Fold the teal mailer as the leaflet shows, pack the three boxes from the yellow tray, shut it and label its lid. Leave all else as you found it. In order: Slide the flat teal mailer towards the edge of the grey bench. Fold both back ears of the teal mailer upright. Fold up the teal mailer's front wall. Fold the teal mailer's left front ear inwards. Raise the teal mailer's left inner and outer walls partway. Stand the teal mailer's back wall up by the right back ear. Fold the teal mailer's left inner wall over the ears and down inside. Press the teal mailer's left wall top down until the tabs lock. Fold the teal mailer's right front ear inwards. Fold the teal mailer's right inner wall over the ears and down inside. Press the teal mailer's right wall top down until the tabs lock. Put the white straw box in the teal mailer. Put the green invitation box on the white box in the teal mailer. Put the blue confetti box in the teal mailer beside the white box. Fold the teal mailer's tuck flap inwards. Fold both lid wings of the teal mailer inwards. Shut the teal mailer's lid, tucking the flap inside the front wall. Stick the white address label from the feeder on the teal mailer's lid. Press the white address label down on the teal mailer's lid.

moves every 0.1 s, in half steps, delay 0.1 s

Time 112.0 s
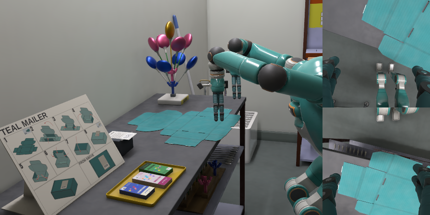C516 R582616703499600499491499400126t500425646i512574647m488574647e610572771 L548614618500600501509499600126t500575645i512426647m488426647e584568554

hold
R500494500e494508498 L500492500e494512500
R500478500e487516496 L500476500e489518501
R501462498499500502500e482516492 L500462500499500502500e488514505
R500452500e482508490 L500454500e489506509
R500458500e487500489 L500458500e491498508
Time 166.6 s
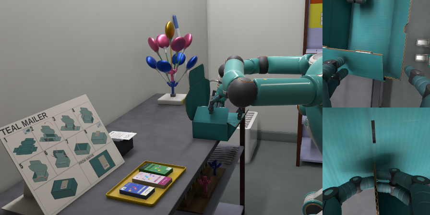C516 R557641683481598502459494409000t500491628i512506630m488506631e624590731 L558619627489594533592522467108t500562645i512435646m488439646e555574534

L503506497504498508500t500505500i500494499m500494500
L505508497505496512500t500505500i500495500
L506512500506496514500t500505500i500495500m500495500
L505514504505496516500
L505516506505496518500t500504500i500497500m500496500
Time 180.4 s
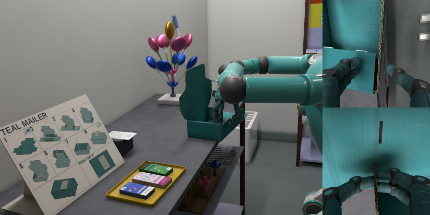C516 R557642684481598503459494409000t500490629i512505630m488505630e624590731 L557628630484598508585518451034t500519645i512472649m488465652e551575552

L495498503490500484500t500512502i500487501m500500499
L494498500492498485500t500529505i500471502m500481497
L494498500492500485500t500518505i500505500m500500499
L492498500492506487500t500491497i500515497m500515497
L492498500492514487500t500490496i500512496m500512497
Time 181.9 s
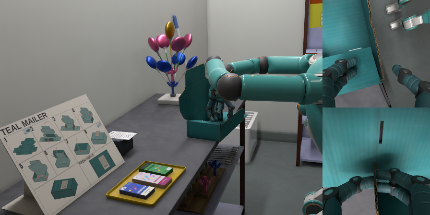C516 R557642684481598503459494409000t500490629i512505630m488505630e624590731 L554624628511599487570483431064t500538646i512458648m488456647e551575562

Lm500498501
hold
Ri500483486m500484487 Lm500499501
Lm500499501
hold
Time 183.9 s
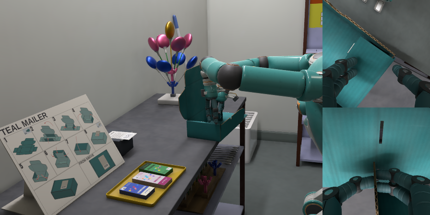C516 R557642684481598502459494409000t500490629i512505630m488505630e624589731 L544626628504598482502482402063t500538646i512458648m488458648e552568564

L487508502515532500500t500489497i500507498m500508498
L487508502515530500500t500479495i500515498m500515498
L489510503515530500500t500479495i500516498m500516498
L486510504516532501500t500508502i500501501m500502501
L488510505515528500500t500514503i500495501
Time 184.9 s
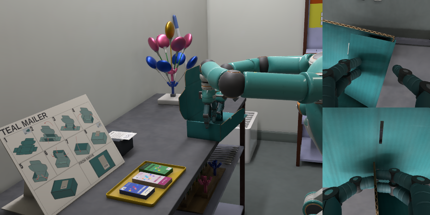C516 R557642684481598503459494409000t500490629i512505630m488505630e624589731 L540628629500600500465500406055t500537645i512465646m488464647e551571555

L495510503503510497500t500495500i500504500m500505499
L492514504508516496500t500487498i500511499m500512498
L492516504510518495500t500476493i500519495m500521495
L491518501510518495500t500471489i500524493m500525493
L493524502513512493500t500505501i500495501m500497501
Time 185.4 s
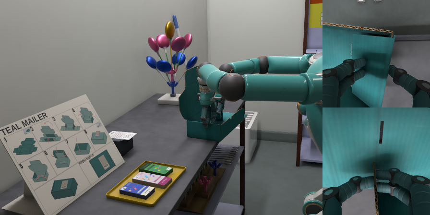C516 R557642684481598503459495409000t500490629i512505630m488505630e624589731 L539631629504600507453508412025t500522642i512480643m488479644e551574553

L498530508510508495500t500511504i500487504m500488504e500516487
L501534509t500515505i500482505m500483505e499508504
L499526502497502501500t500505502i500491502m500492502e499508504
L497520497495500503500t500498500i500497501e499508504
L499520496495500503500t500495499i500501500m500501500e499510504
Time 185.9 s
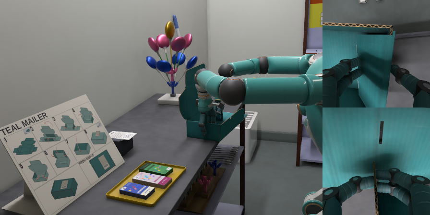C516 R557642684481598503459494409000t500490629i512505630m488505630e624590731 L538638630506599509450511414050t500533646i512466648m488466648e551578552

L498514499i500503500m500503500e500500506
L499514497495500503500t500494499i500500499m500500499e500500506
L497510495495500503500t500495500i500501499m500501499
L497506495493500502500t500495500
L495500494492500504500t500495500
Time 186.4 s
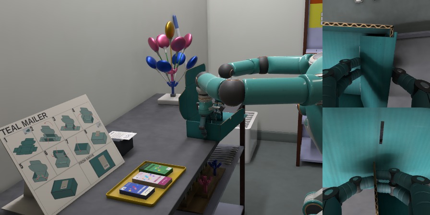C516 R557642684481598503459494409000t500490629i512505630m488505630e624590731 L538640629503600505450506414042t500525645i512466647m488466647e551578554

L495500496t500495500m500501500
L497500497502500501500t500495500i500501500m500501500
L497500495505500497500t500499500i500502500
L497500495506500495500t500486494i500513497m500513497
L495500494508500496500t500475488i500524494m500524494
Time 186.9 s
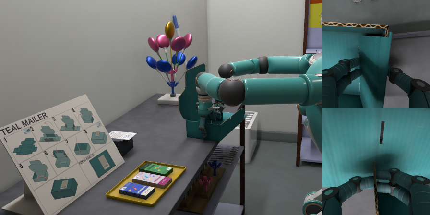C516 R557642684481598502459494409000t500490629i512505630m488505630e624590731 L537640628504600506450507414036t500520645i512467647m488467647e551578552

L495498494508500496500t500469483i500529491m500529491
L498498499508500494500t500475486i500520494m500520494
L498498499508500494500t500473486i500522493m500522493
L498498499508500496500
L500498500508500496500i500520493m500520493
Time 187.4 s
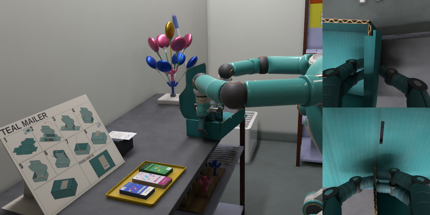C516 R557642684481598503459494409000t500490629i512505630m488505630e624590731 L536640626508599513450515414010t500508641i512481644m488481644e552579547

L499498502508500496500t500476487i500519493m500519493
L499498502509500497500t500478488
L499498502508500496500i500516494m500516494
Rt500517490i500484487 L499498502505500497500t500478487i500518493m500518493
hold
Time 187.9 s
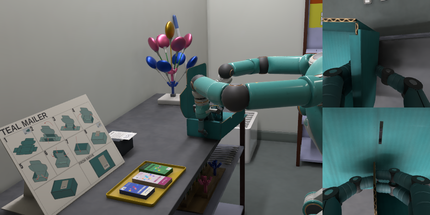C516 R557642684481598503458494409000t500490629i512505630m488505630e624590731 L536640626511598518451521415003t500504641i512484644m488484644e552580544

hold
L501498504t500485492i500513495m500513495
Lt500496498i500503499m500503499
Lt500501500i500499500m500499500
Lt500502500i500498500m500498500
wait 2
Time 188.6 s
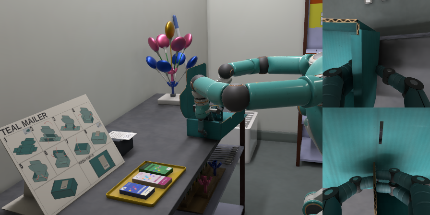C516 R557642684481598503458494409000t500490629i512505630m488505630e624590731 L536639626511598519451522415009t500508642i512482645m488482645e552580544

Lt500498499
Li500502500m500502500
L499490502497500501500t500497498i500504499m500504499
L501462504487500507500i500504500m500504500
L502434507479500512500t500499498i500501500m500501500
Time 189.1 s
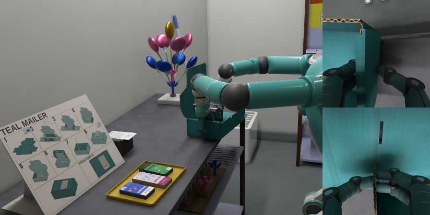C516 R557642684481598503459494409000t500490629i512505630m488505630e624590731 L536636626509598515451517415007t500508642i512484644m488484644e552578546

L502422507474500515500
L502430513475500513500t500498498e500450552
L504460535e500466561
L503486545495500503500t500504501i500499500m500499500
L502498528t500510503i500497501m500497501
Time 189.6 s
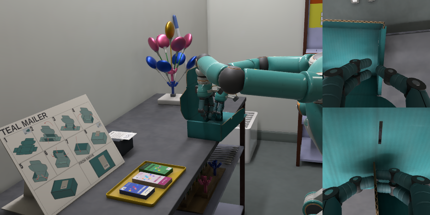C516 R557642684481598502459494409000t500490629i512505630m488505630e624590731 L537622633500600500450500414007t500508641i512484645m488484645e552568560

Lt500512504i500496501m500496501
Lt500510504i500496502m500496502
L498500499t500506502
L498502499
L499506496
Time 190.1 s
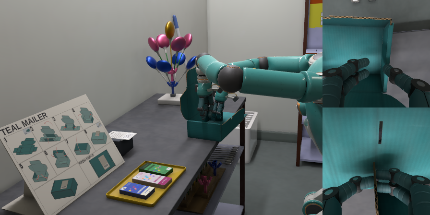C516 R557642684481598503459494409000t500490629i512505630m488505630e624590731 L537622634500600499450499413024t500521645i512479647m488479647e552568561

L499512491503498499500t500501500
L500516494
L499518497500500500500
L499520502
L499522502
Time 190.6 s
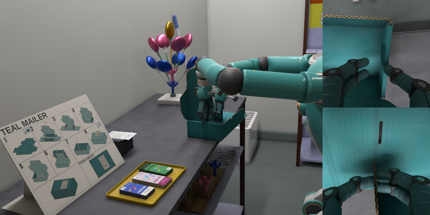C516 R557642684481598503459494409000t500490629i512505630m488505630e624590731 L537625632500600500451500413025t500521645i512479647m488479647e551570559

L500524500t500501501
L500528500
L500530500t500502503
Rt500517489m500484488 L499534502t500503503
L499536502
L501538503t500505504
hold
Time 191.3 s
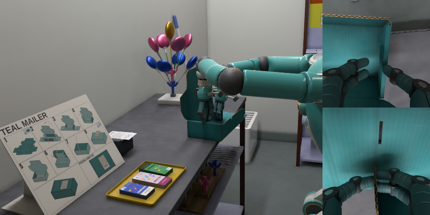C516 R557642684481598503459494409000t500490629i512505630m488505630e624590731 L536625632498600499451498413023t500519643i512479647m488479647e551570560

L501534503t500506505
L501518503
L501502503t500506505
L499490502t500506503
L500484500
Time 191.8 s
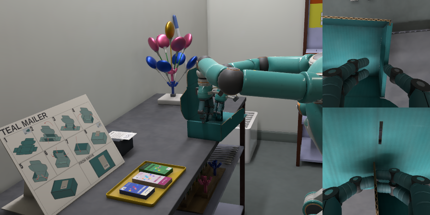C516 R557642684481598502459494409000t500490629i512505630m488505630e624590731 L537624633499600499450499413027t500523647i512479647m488479647e551570560

L498486499t500502500
Lt500497498
hold
Lt500497498
L500504500
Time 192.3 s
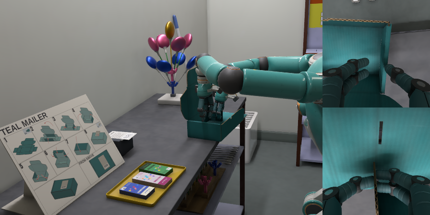C516 R557642684481598503459495409000t500490629i512505630m488505630e624590731 L537622633500600500450500413027t500523646i512479647m488479647e552569560

L502514501
L502524501
Rm500485489 L502528501
L500526500
L500530500e499506502
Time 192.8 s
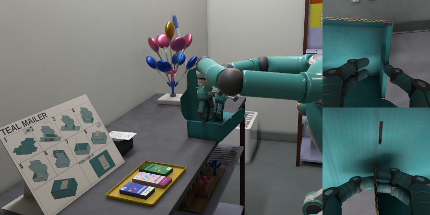C516 R557642684481598503459495409000t500490629i512505630m488505630e624590731 L537625633499600500451500413025t500521645i512479647m488479647e551571559

L500534500
L502536501
L502540501t500502503
L501542503t500503503
L501544503t500504504
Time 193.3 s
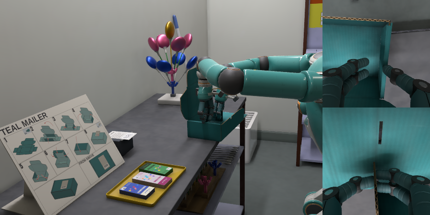C516 R557642684481598503459494409000t500490629i512505630m488505630e624589731 L536626632498600499451498413023t500520643i512479647m488479647e552570560

hold
L501538503t500505505
R496504501500500500500 L495504503500500500500t500507505i500498500m500498500
Lt500508505
R497502503 Lt500507504
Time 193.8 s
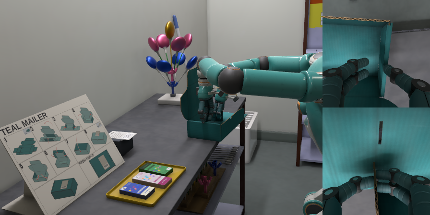C516 R557642684481598503459494409000t500491629i512505630m488505630e624589731 L536625633497600498451497413028t500523647i512478647m488478647e552570561

Lt500505502
L499510497
L500508500501500496500t500502501i500502500m500502500
L505496504502500492500t500500499
L508490507504500493500t500497499
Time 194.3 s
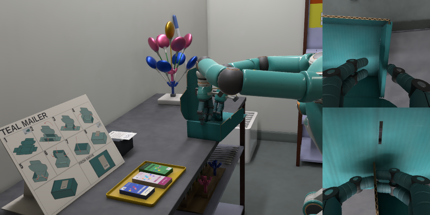C516 R556642684481598503459495409000t500491629i512505630m488505630e624589731 L536625633499600499451499413032t500528648i512479647m488479647e552570560

L505500504t500496498
L502514501t500496499
L500522500501500498500t500496499
L502524501t500497499
L502528501
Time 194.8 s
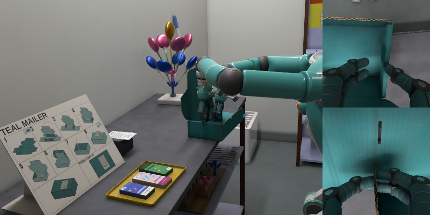C516 R556642684481598503459495409000t500491629i512505630m488505630e624589731 L537625633500600500451500413027t500523646i512479647m488479647e551570560

L501532503t500498500
L501534503
L503536503t500498501
L503538503
L503540503t500499502
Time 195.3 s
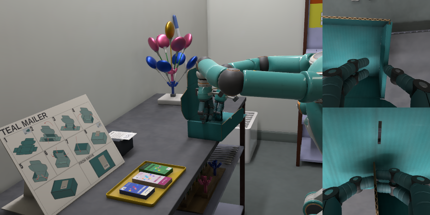C516 R556642684481598503459495409000t500491629i512505630m488505630e624589731 L537626632499600499451499413025t500521644i512479647m488479647e551571560

hold
L503534505t500500503
L503520505
L503504505t500500503
L503492505
L503484503
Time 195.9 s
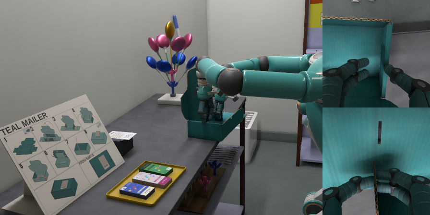C516 R556642684481598503459495409000t500491629i512505630m488505630e624589731 L537624633501600500451500413026t500523647i512479647m488479647e551570560

L501486503
hold
Lt500500499
hold
L500502500t500501499
L503506503499498502500
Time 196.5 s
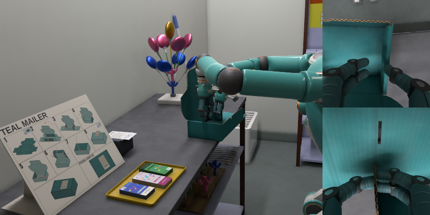C516 R556642684481598503459495409000t500491629i512505630m488505630e624589731 L537623633501600501451501413025t500522646i512479647m488479647e552570560

L505512504
L503520503
L502526501e499502502
L500530500e499504504
L499534502e498516499
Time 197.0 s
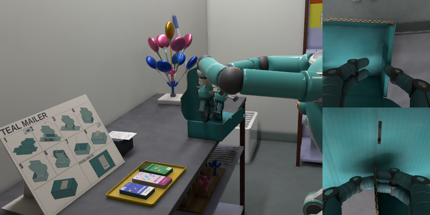C516 R556642684481598503459495409000t500491629i512505630m488505630e624589731 L538624634499600500452500412025t500521644i512479647m488479647e552569561

L501538503
Rt500517488m500485490 L501540503t500502502
L501542503t500502503
hold
L499544502
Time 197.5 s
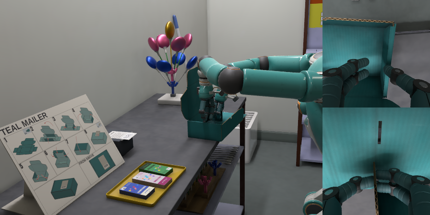C516 R556642684481598503459495409000t500491629i512505630m488505630e624589731 L538625634498600499452498412024t500521643i512479647m488479647e552570561

Lt500503504
hold
Lt500504505
Rt500512492i500489492m500490494 L501534503t500500503i500502500m500502500
R496504501t500503499i500497499m500497499 L496504501500500500500t500500501i500503499m500503499
Rt500499500i500501500m500501500
Rt500497500i500502500m500502500 Lt500501500i500499500m500499500
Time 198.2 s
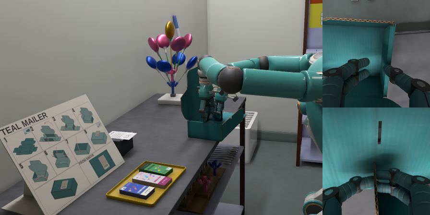C516 R556642684481598503459495409000t500490629i512506630m488506630e624589731 L538624634497600497452496412022t500521645i512481646m488481646e552569562

R499502502t500496500i500503499m500504500 Lt500502500i500497500m500497500
Rt500494500i500507499m500507500 Li500497501m500497501
Rt500494500i500508500m500508500 Lt500503501
Rt500498501i500506501 L500504500
Lt500503501
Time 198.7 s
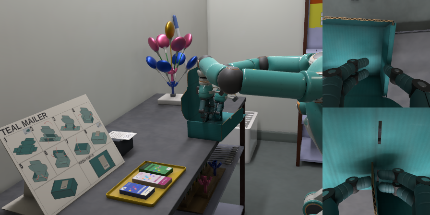C516 R556642684481598503459494409013t500483629i512513630m488513630e624589731 L537624634498600498452497412025t500521645i512479647m488479647e552570561

Rt500501500 L498490499501500498500t500499500i500503499m500503499
L497462501t500492497i500508497m500508497
L498452512503500499500t500482493i500514495m500514495
L498472527503500497500t500474488i500521492m500521492
R502484501497502501500 L496508541t500502503i500500502m500500502
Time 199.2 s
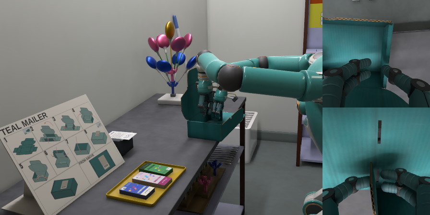C516 R556642684481598503459494409014t500484629i512515630m488515630e624589731 L537617636499600500452499412005t500510641i512488643m488488643e552567564

R504454499492506500500 L494538553501500498500t500507505i500495503m500495503
R514430496487508500500 L497566543t500505505i500497503m500497503
R525420493485510502500 L500588521t500505503i500496502m500496502e498538518
R548432494483512501500 L500590506
R573456496481512500500 L502582501
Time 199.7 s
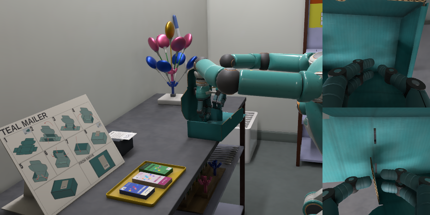C516 R560626683479598494453485413014t500484629i512515630m488515630e629583735 L536633645501600500452500412007t500512644i512488646m488488646e552576573

R589480497479512500500 L502564501
R594490494479514500500 L502542501
R595498490481512500500 L500522500
R592510487483510501500e587484531
R578534487485508500500 L501520498501502498500t500501501
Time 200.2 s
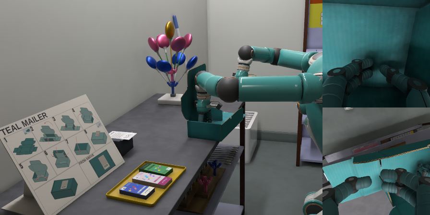C516 R585622680476595480444470423014t500484629i512515630m488515630e652580746 L536643645500600500452500412011t500515645i512486646m488486646e552580573

R554562490490506499500 Lm500499501
R529574494494504498500 Li500499501
R511570499
R500550500
R498524499
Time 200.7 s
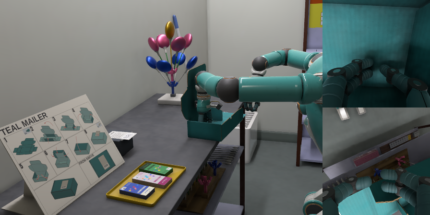C516 R596638678476594475440465428014t500484629i512515630m488515630e660586748 L536643645500600501452500413011t500515645i512486646m488487646e552580572

hold
R497500501 Lm500498501
hold
R488498513497498503500 Lt500502502i500498502
R471496533496498507500
R457498543490498512500
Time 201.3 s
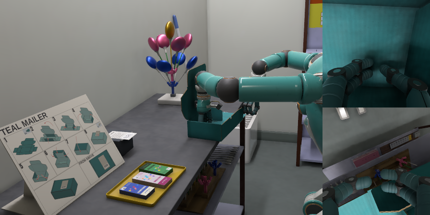C516 R594639680474593473442463428014t500484629i512515630m488515630e662585749 L536643645500600501452501413011t500515645i512487646m488487646e552580572

R448500540485494514500 Lm500498501
R438500529483490514500
R433500513482486509500
R432500495484482505500m500500501 Li500497501
R435500481489478501500
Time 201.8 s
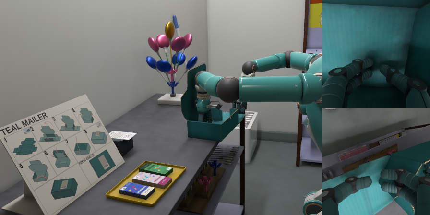C516 R579638687468585458453447429014t500484629i512515630m488515630e660590748 L536643645500600501452500413011t500515646i512487647m488486647e552580572

R441500469497474497500m500500501e420528475
R449500457504474495500e413516469
R460498448513476493500e413506464
R475498440522482490500e414494460 Li500496501
R491500443524488489500
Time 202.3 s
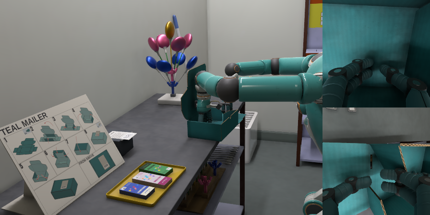C516 R566638676483587454468451419013t500484629i512514630m488515631e637594739 L536643645500600501452500413011t500515646i512487647m488486647e552580572

R503500451521496488500i500501501 Lt500503501
R508502467514500490500i500502501
R505502485
hold
Ri500501500
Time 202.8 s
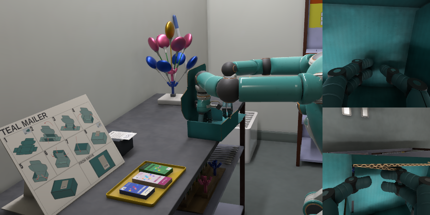C516 R567638667491594466468465412014t500484629i512515631m488515631e629592734 L536643645500600501451501413011t500515645i512486646m488486647e552580572

R497500501 Lt500503502
R496488507t500497501i500503500m500503500 Lm500498501
R491464516499502502500i500504500
R490448526497504501500t500495500i500506499m500505499
R496444532497504501500m500503500
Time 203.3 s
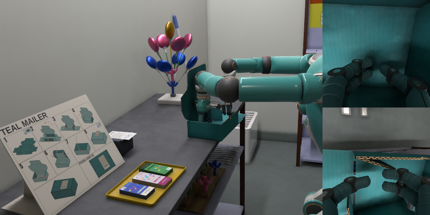C516 R566631670490593465467464413020t500481630i512519631m488518631e630589735 L536643645500600501451500413011t500515645i512486646m488486647e552580572

R508450540497504501500t500495500i500505500m500505500 Li500496502
R527458553497506501500i500502500
R545468562497508503500t500496500i500503500m500505500
R558478569497508503500t500497500e591472543
R563494572496506501500t500496500i500504500m500504500e603474541
